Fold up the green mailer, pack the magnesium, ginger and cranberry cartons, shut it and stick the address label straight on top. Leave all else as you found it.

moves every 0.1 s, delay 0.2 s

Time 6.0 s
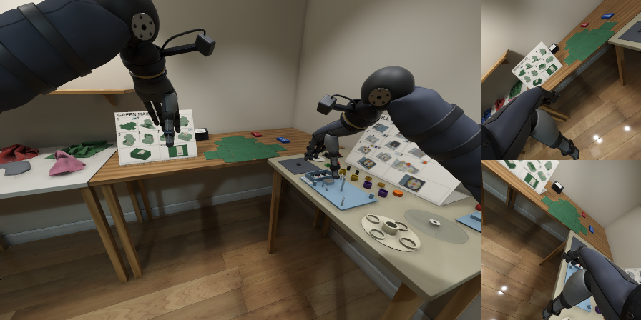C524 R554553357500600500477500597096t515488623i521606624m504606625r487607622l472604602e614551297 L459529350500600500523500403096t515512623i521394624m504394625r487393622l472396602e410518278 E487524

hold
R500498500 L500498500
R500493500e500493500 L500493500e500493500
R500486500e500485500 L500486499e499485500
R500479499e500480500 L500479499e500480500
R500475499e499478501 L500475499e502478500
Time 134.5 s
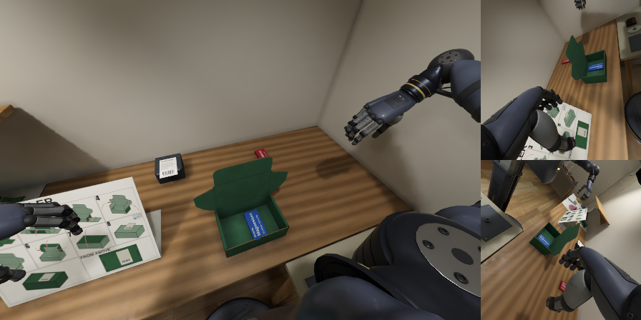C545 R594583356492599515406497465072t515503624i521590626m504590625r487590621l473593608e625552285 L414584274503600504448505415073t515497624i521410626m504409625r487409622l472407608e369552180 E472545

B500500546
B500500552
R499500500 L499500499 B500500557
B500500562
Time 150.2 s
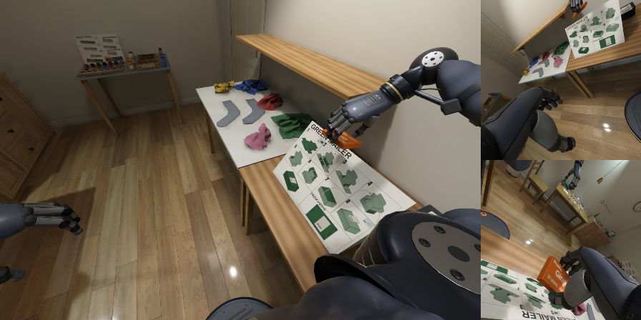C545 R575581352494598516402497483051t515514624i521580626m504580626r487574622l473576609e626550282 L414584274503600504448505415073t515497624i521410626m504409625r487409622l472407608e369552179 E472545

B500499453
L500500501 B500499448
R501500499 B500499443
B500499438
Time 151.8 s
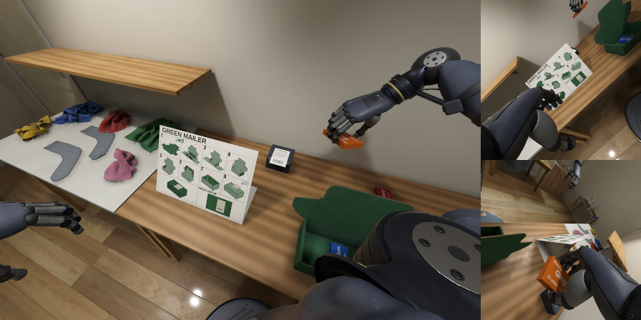C545 R575581352495598516401497483051t515514624i521580625m505580625r487574622l473576609e624550284 L414584274503600504448505415073t515497624i521410626m504409625r487409622l472407608e370552177 E472545

B499499421
B499499424
B499499428
B499499431
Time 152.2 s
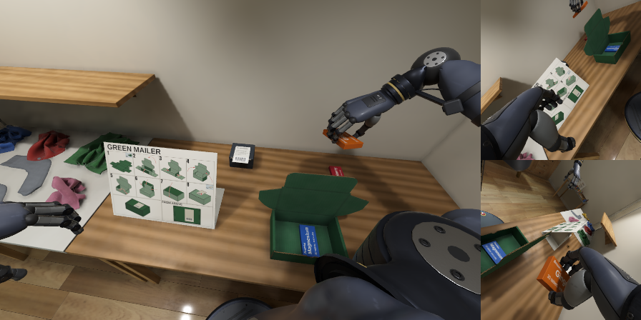C545 R575581352495598516401497483051t515514624i521580625m505580625r487574622l473576609e624550283 L414584274503600504448505415073t515497624i521410626m504409625r487409622l472407608e370552177 E472545

B499499435
B499498440
R499500500 B499498445
L499500499 B499498450
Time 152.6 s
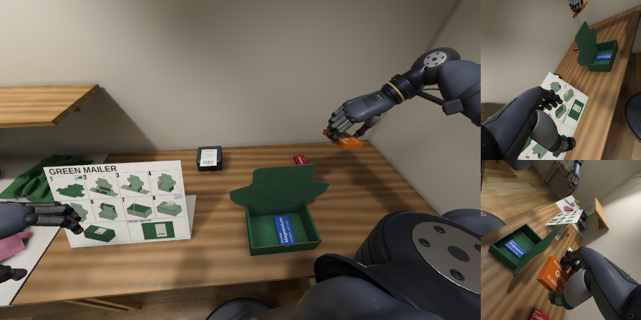C545 R575581352495598516401497483051t515514624i521580625m505580625r487574622l473576609e625550283 L414584274503600504448505415073t515497624i521410626m504409625r487409622l472407608e369552178 E472545

B499498456
B499498462
B499498469
B499498475
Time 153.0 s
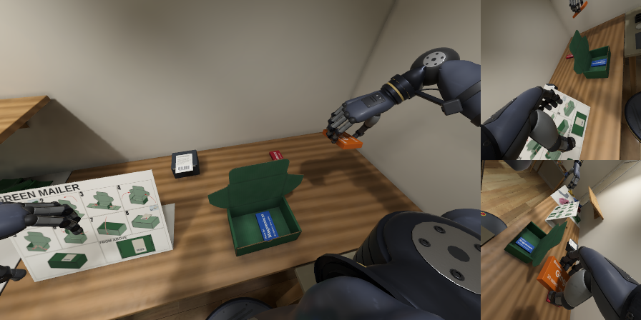C545 R575581352495598516401497483051t515514624i521580625m505580625r487574622l473576609e625550282 L414584274503600504448505415073t515497624i521410626m504409625r487409622l472407608e369552179 E472545

R499500500 L500500499 B499498481
B499498488
R499499500 L499500499
R499499500
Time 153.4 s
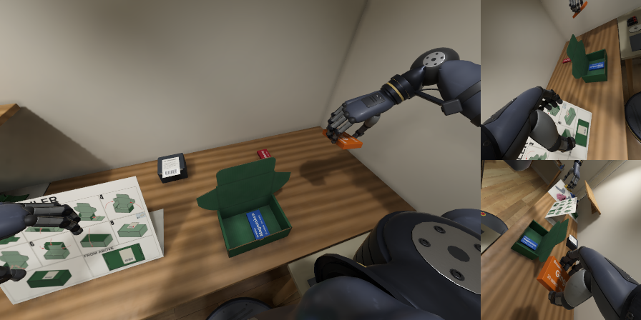C545 R575581352495598516401497483051t515514624i521580625m505580625r487574622l473576609e626550281 L414584274503600504448505415073t515497624i521410626m504409625r487409622l472407608e369552180 E472545

hold
hold
hold
R497522491500499500500 B500500500
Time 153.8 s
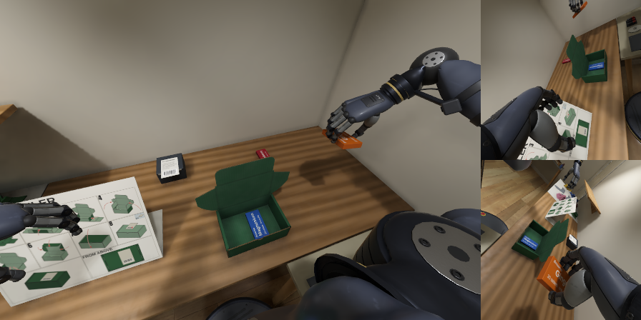C545 R575581352495598516401497483051t515514624i521580625m505580625r487574622l473576609e626550280 L414584274503600504448505415073t515497624i521410626m504409625r487409622l472407608e369552180 E472545

R493545482499497500500
R489552477499496500500
R485550476499496500500
R480548477500497500500
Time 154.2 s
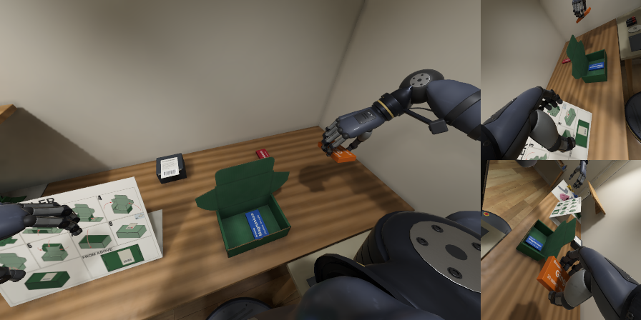C545 R573593347494599515402497480051t515514624i521580625m505580625r487574622l473576609e627550276 L414584274503600504448505415073t515497624i521410626m504409625r487409622l472407608e369552180 E472545

R476546478500497500500
R469542479500496500500
R463537481500496500500
R456528482500496500500
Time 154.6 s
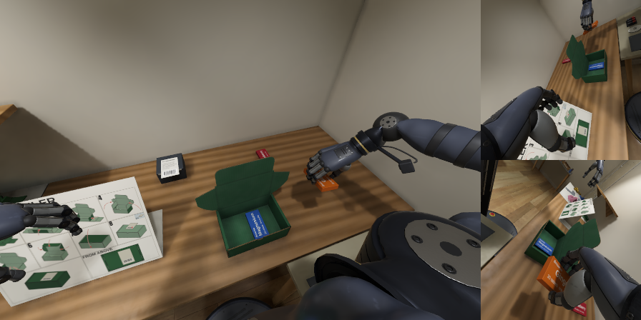C545 R563615337494599514403498475051t515514624i521580625m505580625r487574622l473576609e627549274 L414584274503600504448505415073t515497624i521410626m504409625r487409622l472407608e369552180 E472545

R451520482500496501500
R448515482501497501500
R447513482502497501500
R447515483
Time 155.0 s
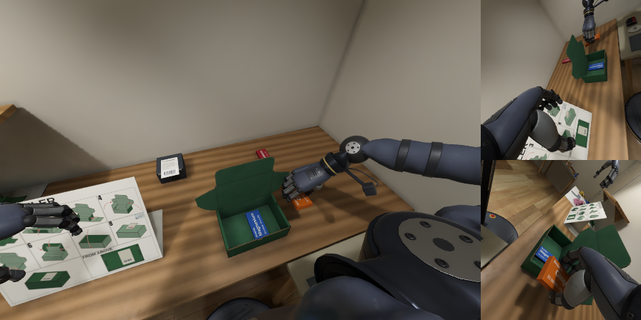C545 R544626329493599514405498470051t515514624i521580625m505580625r487574622l473576609e625550283 L414584274503600504448505415073t515497624i521410626m504409625r487409622l472407608e369552180 E472545

R451519484502498501500
R462527489506499502500
R474533493510500503500
R483537494510500504500
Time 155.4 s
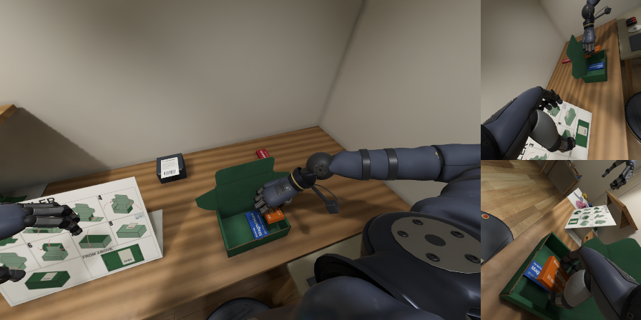C545 R522634322491598517406498466051t515514624i521580625m505580625r487574622l473576609e618556300 L414584274503600504448505415073t515497624i521410626m504409625r487409622l472407608e369552180 E472545

R492541496509500504500
R499540498508500503500t499512499i500494500m500496500
R501529499e493511507
R501518500
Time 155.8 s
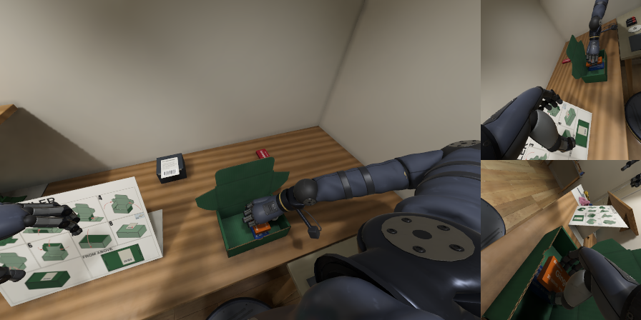C545 R515651320486594530406497466051t515514624i521580625m505580625r487574622l473576609e612564309 L414584274503600504448505415073t515497624i521410626m504409625r487409622l472407608e369552180 E472545

R501510501
R501506500
hold
R500501501t501511498
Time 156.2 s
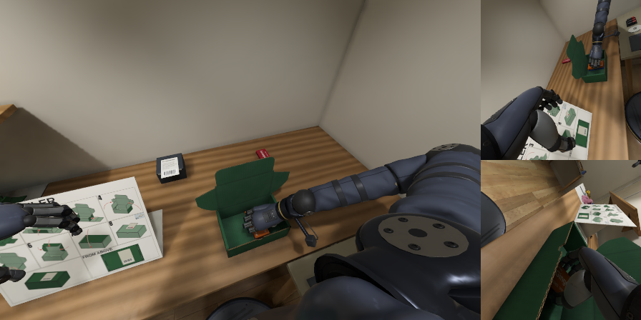C545 R515658320486593533406497466051t514514625i521580626m505581626r487574622l473576609e609568311 L414584274503600504448505415073t515497624i521410626m504409625r487409622l472407608e369552180 E472545

hold
hold
Rt501507500i500496500m500497500
Rt500501500i500499500m500499500
Rt500499500i500501500m500501500r500501500l500501500
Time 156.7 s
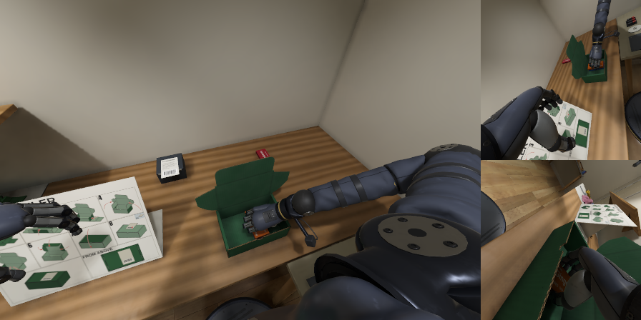C545 R515659320485593533406497466051t514514624i521580626m505581626r487574621l473576609e609569311 L414584274503600504448505415073t515497624i521410626m504409625r487409622l472407608e369552180 E472545

Rt500498500i500503500m500503500r500503500l500503500
Rt500497500i500504500m500504500r500505500l500505500
Rt500493500i500506500m500506500r500509500l500509500
Rt500491500i500507500m500507500r500513501l500512499
Rr500513500
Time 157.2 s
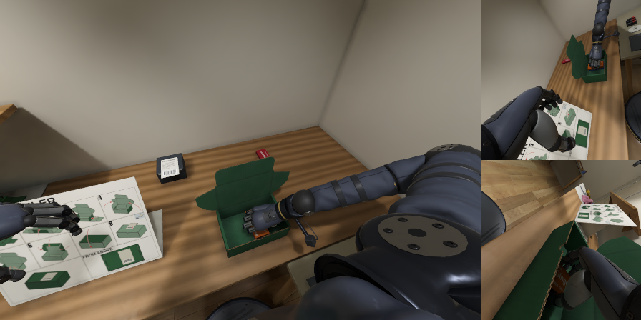C545 R515659320486593533406497466057t514512624i521583626m504584626r487576621l473579609e609569311 L414584274503600504448505415073t515497624i521410626m504409625r487409622l472407608e369552180 E472545

Rt501497500r500508500
hold
R500491500499500500500l500501500
R500469501497500499500m500500499
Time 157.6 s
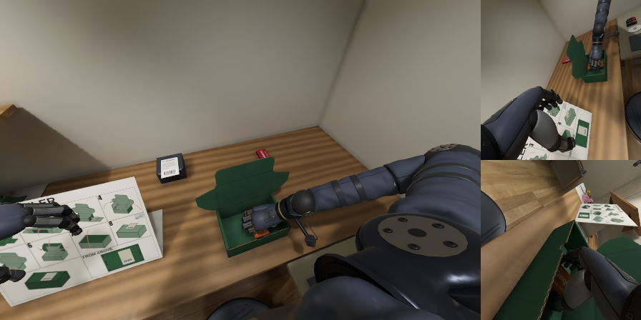C545 R515659320486593533406498466072t514503624i521590626m504590626r487591622l473591608e609569311 L414584274503600504448505415073t515497624i521410626m504409625r487409622l472407608e369552180 E472545

R503454502495500498500
R507455502492500497500
R510460502489500496500
R520468506490500497500
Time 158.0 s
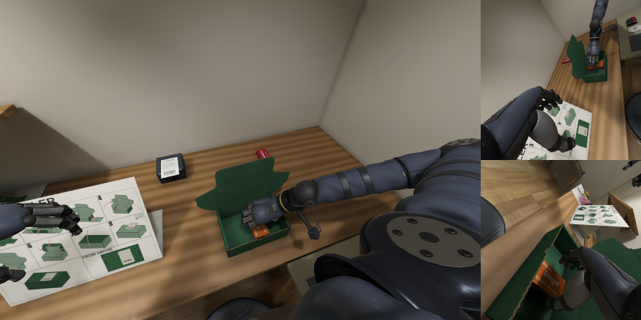C545 R516648321487595529406498466072t515503624i521590626m504590625r487591622l473592608e612562309 L414584274503600504448505415073t515497624i521410626m504409625r487409622l472407608e369552180 E472545

R536478511493500498500
R548487515496500499500
R552492517498500500500
R552495517
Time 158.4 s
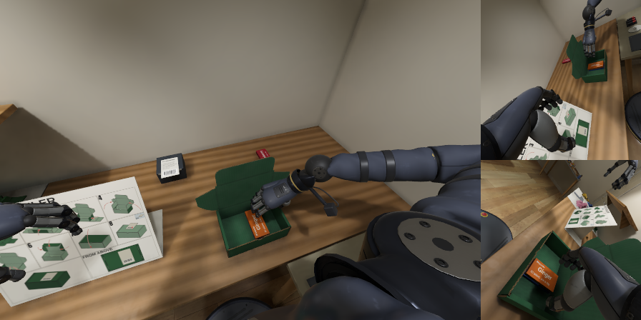C545 R526634323492598517406498467072t515503624i521590626m504590625r487591622l473592608e619556299 L414584274503600504448505415073t515497624i521410626m504409625r487409622l472407608e369552180 E472545

R551496518499500499500e510496473
R552497519
R552496519
R545495525
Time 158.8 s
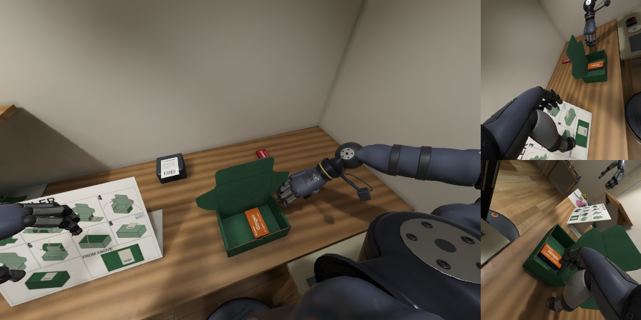C545 R545631330492599515406497467072t515503624i521590626m504590625r487591622l473592608e625552285 L414584274503600504448505415073t515497624i521410626m504409625r487409622l472407608e369552181 E472545

R531494538501500500500
R517495549503500500500
R507496554504500500500
R499496555504500501500
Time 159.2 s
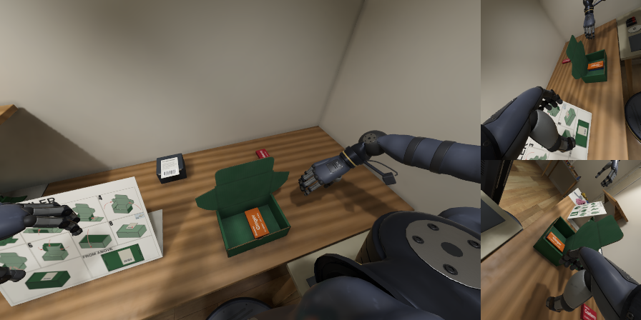C545 R567628343491598515406497467072t515503624i521590626m504590625r487591622l473592608e625552283 L413584274503600504448505415073t515497624i521410626m504409625r487409622l472407608e369552181 E472545

R494495554504500501500
R489495552504500501500
R483495551504500501500
R476494549505500501500
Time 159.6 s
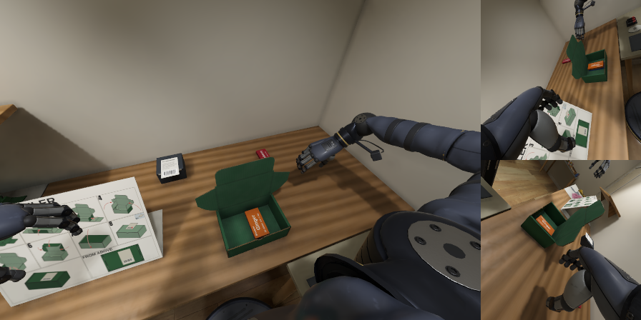C545 R568626367490597520406497466072t515503624i521590626m504590625r487591622l473592608e619556299 L414584274503600504448505415073t515497624i521410626m504409625r487409622l472407608e369552180 E472545

R471494546505500501500
R467494542505501501500e470503534
R463494539504501501500e467501531
R460494536504500501500e465503529
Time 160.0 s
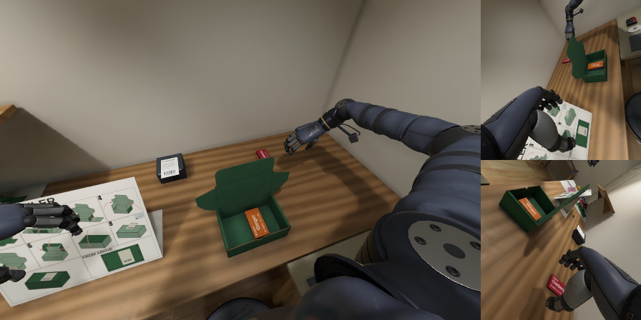C545 R558624388487596526406497466072t515503624i521590626m504590625r487591622l473592608e607559315 L414584274503600504448505415073t515497624i521410626m504409625r487409622l472407608e369552180 E472545

R457496532504500501500e465504525
R465496523504500500500e473502518
R483497510502500500500
hold
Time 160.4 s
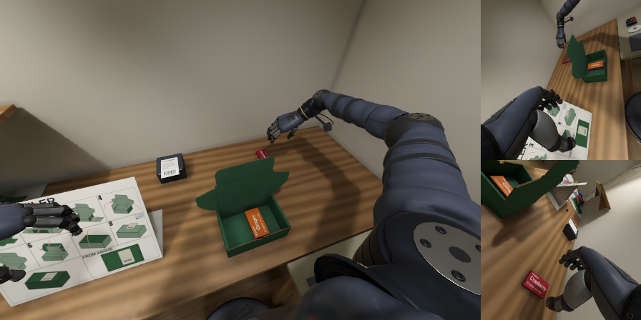C545 R540621405486594531406497466072t515503624i521590626m504590625r487591622l473592608e591560328 L414584274503600504448505415073t515497624i521410626m504409625r487409622l472407608e369552180 E472545

R502500499
hold
R500502500 L500502500
R499507500e501507499 L499507500e500508500
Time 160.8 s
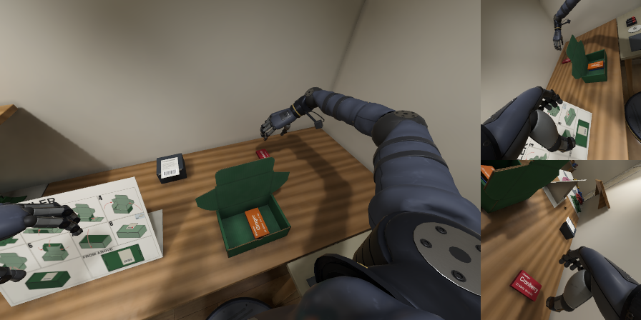C545 R536621407486593533406497466072t515503624i521590626m504590625r487591622l473592608e588561331 L414584274503600504448505415073t515497624i521410626m504409625r487409622l472407608e369552180 E472545

R500515499e501515500 L499515500e500516501
R501521499e501521500 L500521500e500521500
R501525500e500523500 L501525500e500523500
R500527501e499524500 L500526500e500524499
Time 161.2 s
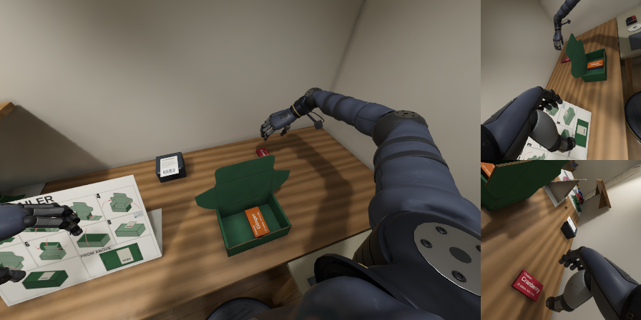C545 R536621407486593533406497466072t515503624i521590626m504590625r487591622l473592608e588562331 L414584274503600504448505415073t515497624i521410626m504409625r487409622l472407608e369553180 E472545

R499525500e499524500 L499524500e500523500
R500522500e500522500 L500522500e500521500
R500521500e501521500 L500521500e500521500
R500520500e501521500 L500521500e500522500
